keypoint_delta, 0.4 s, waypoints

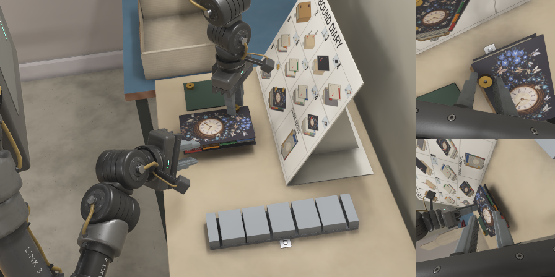R -121 960 966, 53 52 67, -23 85 -48, 25. L -30 1033 1188, 0 100 0, -50 0 -86, 27. Base. Camera 1100, -6 69 72, 100 9 0

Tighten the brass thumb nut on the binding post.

R500500500 L499501500541500496461500503 B500500500
